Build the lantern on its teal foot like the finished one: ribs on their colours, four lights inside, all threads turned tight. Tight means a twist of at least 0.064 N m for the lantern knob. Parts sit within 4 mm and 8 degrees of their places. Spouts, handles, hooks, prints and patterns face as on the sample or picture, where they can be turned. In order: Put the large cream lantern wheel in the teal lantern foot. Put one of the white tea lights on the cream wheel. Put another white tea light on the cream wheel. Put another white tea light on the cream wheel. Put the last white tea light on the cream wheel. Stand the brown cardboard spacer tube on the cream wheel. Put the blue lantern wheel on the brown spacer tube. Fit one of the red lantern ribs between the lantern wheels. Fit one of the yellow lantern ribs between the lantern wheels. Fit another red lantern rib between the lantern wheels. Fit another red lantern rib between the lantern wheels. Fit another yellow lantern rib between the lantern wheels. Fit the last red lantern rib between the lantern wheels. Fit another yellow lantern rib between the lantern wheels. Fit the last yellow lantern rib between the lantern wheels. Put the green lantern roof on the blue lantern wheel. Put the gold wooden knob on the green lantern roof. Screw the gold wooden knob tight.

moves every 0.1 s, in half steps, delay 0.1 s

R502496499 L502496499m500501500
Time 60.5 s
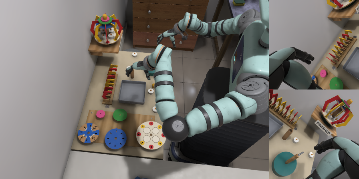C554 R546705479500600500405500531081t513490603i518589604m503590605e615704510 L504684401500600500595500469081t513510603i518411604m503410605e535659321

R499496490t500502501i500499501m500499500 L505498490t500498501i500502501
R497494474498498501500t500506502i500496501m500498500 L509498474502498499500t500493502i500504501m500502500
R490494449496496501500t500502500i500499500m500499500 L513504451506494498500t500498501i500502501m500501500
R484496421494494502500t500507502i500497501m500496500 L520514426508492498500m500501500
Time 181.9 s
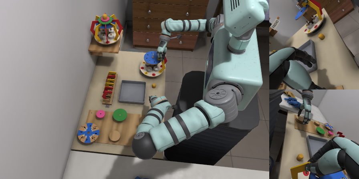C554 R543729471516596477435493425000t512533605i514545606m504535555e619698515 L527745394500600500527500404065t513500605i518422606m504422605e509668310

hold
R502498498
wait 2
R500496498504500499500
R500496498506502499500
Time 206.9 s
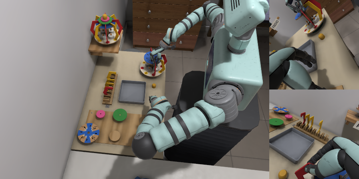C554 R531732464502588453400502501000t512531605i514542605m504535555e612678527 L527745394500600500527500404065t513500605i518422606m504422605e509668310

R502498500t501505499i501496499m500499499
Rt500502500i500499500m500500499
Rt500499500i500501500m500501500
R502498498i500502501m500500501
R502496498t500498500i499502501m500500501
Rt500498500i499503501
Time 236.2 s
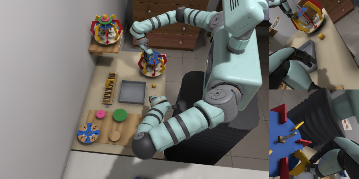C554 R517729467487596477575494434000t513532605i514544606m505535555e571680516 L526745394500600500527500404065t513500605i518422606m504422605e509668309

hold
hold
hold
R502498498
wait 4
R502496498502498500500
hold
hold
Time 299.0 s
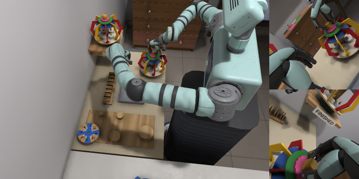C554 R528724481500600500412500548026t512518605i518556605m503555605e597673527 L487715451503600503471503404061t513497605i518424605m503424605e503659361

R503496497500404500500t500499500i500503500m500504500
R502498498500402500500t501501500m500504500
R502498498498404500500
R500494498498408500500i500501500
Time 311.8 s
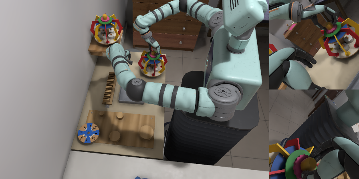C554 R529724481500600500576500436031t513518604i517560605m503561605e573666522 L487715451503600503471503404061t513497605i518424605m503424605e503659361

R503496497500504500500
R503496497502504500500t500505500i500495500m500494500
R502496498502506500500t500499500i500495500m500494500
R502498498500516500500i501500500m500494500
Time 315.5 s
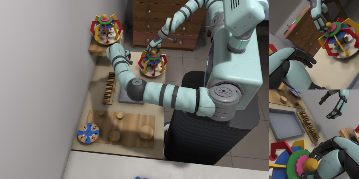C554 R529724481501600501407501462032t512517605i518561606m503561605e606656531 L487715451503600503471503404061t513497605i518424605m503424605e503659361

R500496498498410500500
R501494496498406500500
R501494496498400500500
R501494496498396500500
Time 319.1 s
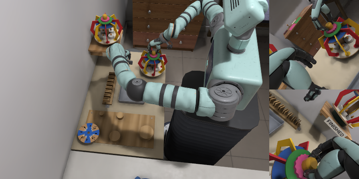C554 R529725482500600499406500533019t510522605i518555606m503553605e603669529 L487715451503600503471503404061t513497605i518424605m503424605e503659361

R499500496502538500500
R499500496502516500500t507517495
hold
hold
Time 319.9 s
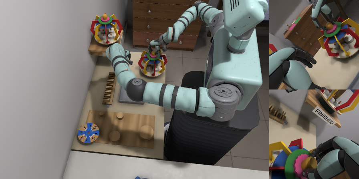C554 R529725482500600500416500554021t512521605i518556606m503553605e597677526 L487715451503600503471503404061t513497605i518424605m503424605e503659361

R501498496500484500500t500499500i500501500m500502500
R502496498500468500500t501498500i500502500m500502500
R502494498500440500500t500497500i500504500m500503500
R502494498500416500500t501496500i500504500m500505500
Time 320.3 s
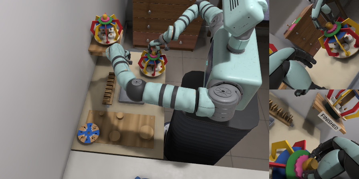C554 R528725481500600500407500537026t512519605i518558606m503556605e599674527 L487715451503600503471503404061t513497605i518424605m503424605e503659361

R503494497500404500500t501498500m501505500
R503496497500400500500t501500500m501503500
R502496498498402500500
R498496498498406500500
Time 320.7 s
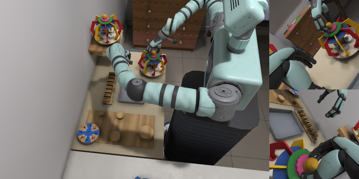C554 R529725481501600501406501466032t512517605i518561606m503561605e607659530 L487715451503600503471503404061t513497605i518424605m503424605e503659361

R498496498500406500500
R500494498498404500500
R501494496498400500500
R503496495498400500500
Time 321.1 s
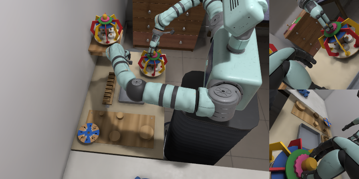C554 R529724481501600501443501418031t513517605i518561606m503561605e602657531 L487715451503600503471503404061t513497605i518424605m503424605e503659361

R503496495500400500500
R501496496500400500500
R502496498502400500500
R503496497502404500500
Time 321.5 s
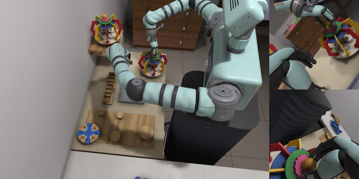C554 R529724481500600499524499403031t513517605i518561606m503561605e589665528 L487715451503600503471503404061t513497605i518424605m503424605e503659361

R502496498502420500500
R502498500502440500500
R504498499502464500500
hold
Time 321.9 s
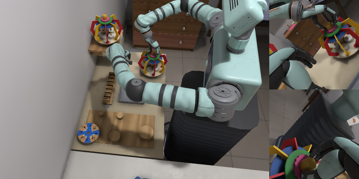C554 R529724481500600499571499429031t513517605i518561606m503561605e576667523 L487715451503600503471503404061t513497605i518424605m503424605e503659361

hold
R502496498502502500500t500504500i500496500m500498500
R501496496502504500500t500507500i500493500m500495500
R501496496500504500500t500507500i500493500m500495500
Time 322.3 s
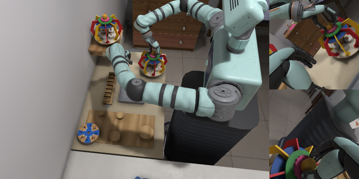C554 R529724481500600500572500431028t513519605i518559606m503560605e575667523 L487715451503600503471503404061t513497605i518424605m503424605e503659361

R502496498500504500500t500501499i500493499m500495500
R502498498500504502500i500498499m500495500
R502498498500506502500t500501499m500495500
R502498498500516500500m500495500
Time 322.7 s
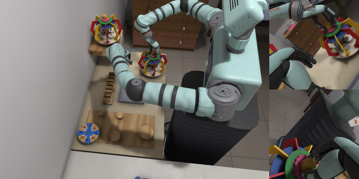C554 R529724481500600500570500428023t513519605i518556606m503553605e575667523 L487715451503600503471503404061t513497605i518424605m503424605e503659361

R502500498500530500500t500504499i499497499m500499499
R502500498500558500500t501510498i499493498m500498498
R502500498500580500500t501516496i499490497m500497498
R502500500500574500500t502517496i500490497m500496498
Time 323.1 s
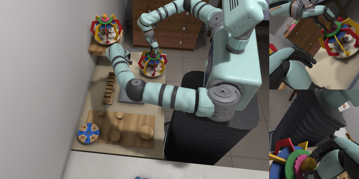C554 R529725481500600500543500410021t512520604i518555605m503552605e581667525 L487715451503600503471503404061t513497605i518424605m503424605e503659361

R502500498500556500500t503516496
R502500498500530500500
R502500498500510500500i499490497
hold
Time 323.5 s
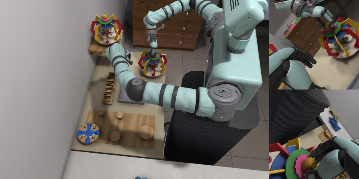C554 R528725481500600500510500400020t511521604i518554605m503552604e590666528 L487715451503600503471503404061t513497605i518424605m503424605e503659361

R503500497
R503500497500502500500
R503500497500510500500
R503500497500518500500
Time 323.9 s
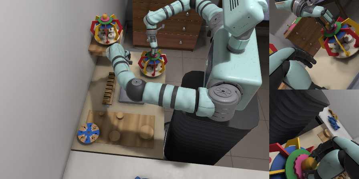C554 R528725481500600500507500400020t511521604i518554605m503552604e590665528 L487715451503600503471503404061t513497605i518424605m503424605e503659361

R503500497500524500500
R503500497500528500500
R503500497500520500500
Rt505515496
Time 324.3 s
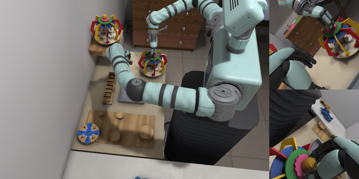C554 R528725481500600500489500401020t511521604i518554605m503552604e594664529 L487715451503600503471503404061t513497605i518424605m503424605e503659361

hold
hold
R503500497500506500500
R503500497500516500500
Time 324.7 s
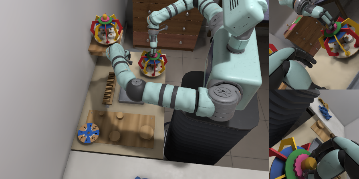C554 R528725481500600500487500401020t512521604i518554605m503551604e595664529 L487715451503600503471503404061t513497605i518424605m503424605e503659361

R503500497500530500500
R503500495500540500500
R505500495500538500500
R505500497500528500500
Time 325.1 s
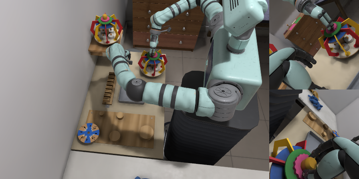C554 R528725481500600500464500407020t512521604i518554605m503551604e598662530 L487715451503600503471503404061t513497605i518424605m503424605e503659361

R503500497500516500500
hold
hold
R503502495500506500500m500498499e498496500
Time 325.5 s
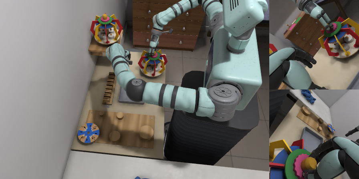C554 R528725481500600500454500411020t512521604i518554605m503551604e601660530 L487715451503600503471503404061t513497605i518424605m503424605e503659361

R503502495500514500500
R503500495500530500500
R503502495500542498500
R505502495500538500500
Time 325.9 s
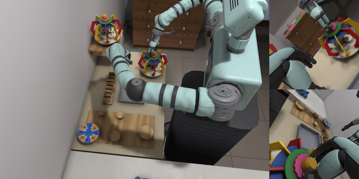C554 R528725481500600500440500420020t512521604i518554605m503551604e602658530 L487715451503600503471503404061t513497605i518424605m503424605e503659361

R503500495500528500500
R503500495500514500500
R503502495500504500500
hold
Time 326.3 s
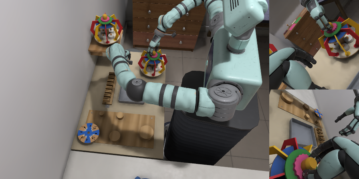C554 R528725481500600500427500432020t512521604i518554605m503552604e604655531 L487715451503600503471503404061t513497605i518424605m503424605e503659361

hold
R503502495500508500500
R503502495500516500500
R503502495500530498500
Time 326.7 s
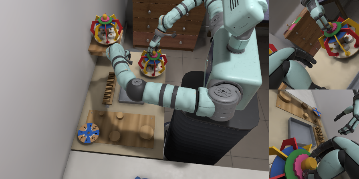C554 R528725481499600500424499435020t512521604i518554605m503552604e604655531 L487715451503600503471503404061t513497605i518424605m503424605e503659361

R503502497500542498500
R503502495500538500500
R503502495500528502500
R503502495500516500500
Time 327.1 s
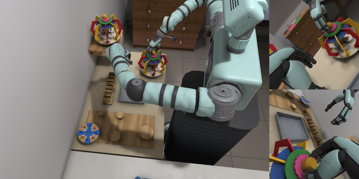C554 R528725481500600500410500457020t512521604i518554605m503552604e606656531 L487715451503600503471503404061t513497605i518424605m503424605e503659361

hold
hold
R503502495502506500500
R503502495502516500500
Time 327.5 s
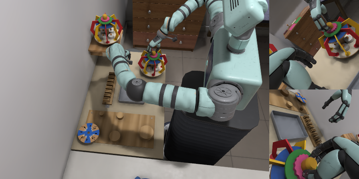C554 R528725481500600500408500462020t512521604i518554605m503552604e606656531 L487715451503600503471503404061t513497605i518424605m503424605e503659361

R503502495500530500500
R503502495500542500500
R501502496500540500500
R501502496500530500500
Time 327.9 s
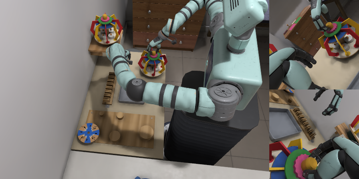C554 R528725481500600500401500485020t511521604i518554605m503552604e607660530 L487715451503600503471503404061t513497605i518424605m503424605e503659361

R501502496500516500500
R501502496
hold
hold
R501502496502512500500
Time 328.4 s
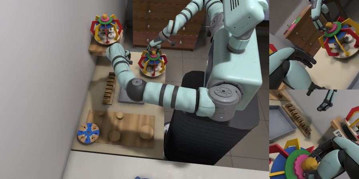C554 R528725481500600499400500495020t511521604i518554605m503552604e606662530 L487715451503600503471503404061t513497605i518424605m503424605e503659361

R501502496502526500500
R501502496500538500500t507515496i499489497m501498500
R501502496500542500500
R501502496500528500500
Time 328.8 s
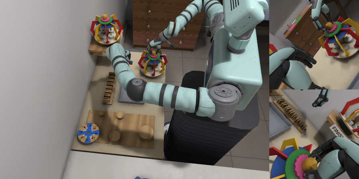C554 R528725481500600500401500512020t510521604i518554605m503552604e604666530 L487715451503600503471503404061t513497605i518424605m503424605e503659361

hold
hold
R500502498502508500500
R500502498502518500500
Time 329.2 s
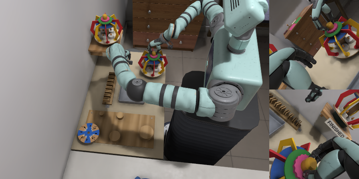C554 R529725481499600500403500524020t511521604i518554605m504552605e603669529 L487715451503600503471503404061t513497605i518424605m503424605e503659361

R500502498500524500500
R500502498500526500500
R500502498500518500500t508516496
hold
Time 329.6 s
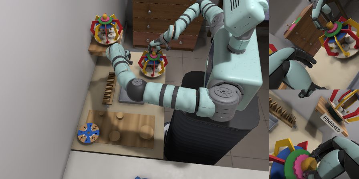C554 R529725481500600500408500538020t511520604i518554605m504552605e600673528 L487715451503600503471503404061t513497605i518424605m503424605e503659361

R500500498502502500500
hold
hold
hold
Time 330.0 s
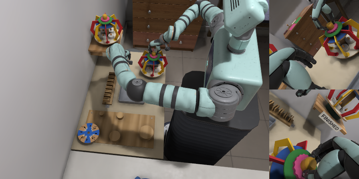C554 R529725481500600500409500541020t512520604i518554605m504552605e600674528 L487715451503600503471503404061t513497605i518424605m503424605e503659361

R500502500500506500500
R500502500500512500500
R500502500502516500500
R500502498502518500500
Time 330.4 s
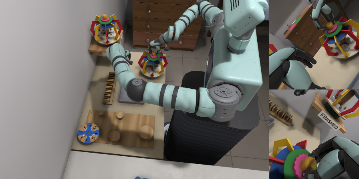C554 R529725481499600499410500545020t512520604i518554605m504551605e599675527 L487715451503600503471503404061t513497605i518424605m503424605e503659361

R500502498500514500500
hold
Rm500497499
hold
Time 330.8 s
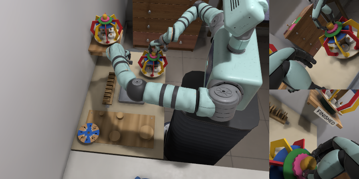C554 R529725481500600499415500552019t513521604i517554605m504550604e597677526 L487715451503600503471503404061t513497605i518424605m503424605e503659361

R500498498500500500500
hold
R500498498
hold
R502496498500500500500
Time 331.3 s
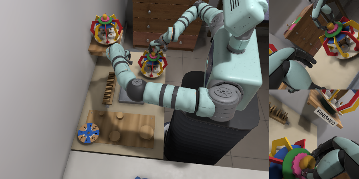C554 R529725481500600499415500552018t515521604i517554605m504548604e597677526 L487715451503600503471503404061t513497605i518424605m503424605e503659361

Rt502515497
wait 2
R502496498
Rt500515496
hold
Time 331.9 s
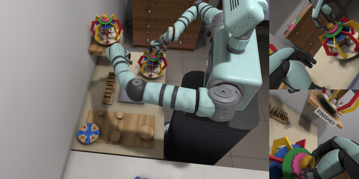C554 R529725481500600499415500552018t515521605i517555605m504548604e597677527 L487715451503600503471503404061t513497605i518424605m503424605e503659361

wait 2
R500498498t500508498i500494498
R500502500502500500500t500501500i500499500
R500502500t500499500i500501500m500501500
Rt500499500i500502500m500502500
Rt500499500i500503500m500503500
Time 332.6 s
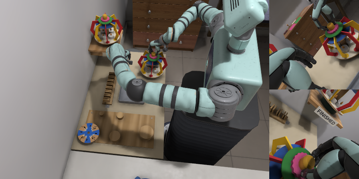C554 R529725481500600500415500552021t515519605i517555605m504548604e597677526 L487715451503600503471503404061t513497605i518424605m503424605e503659361

R500498498t500499500i500504500m500504500
Rt499494500i500509500m500512501
Rt499488499i500515499m500517501
Rt498481498i500519499m500520501
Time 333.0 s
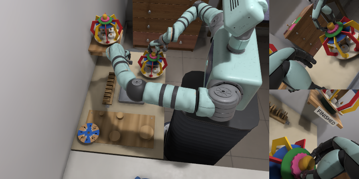C554 R528725481500600500415500552028t515516605i517560605m504554604e597677526 L487715451503600503471503404061t513497605i518424605m503424605e503659361

Rt498481498i500512500m500515501
Rt499494499i500505500
Rt500502501
Rt500505501
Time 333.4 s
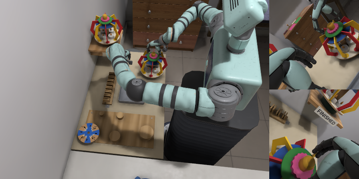C554 R528726481500600500415500552064t513499603i517576605m504575605e597677526 L487715451503600503471503404061t513497605i518424605m503424605e503659361

hold
R502496498
R502494498
R502492498
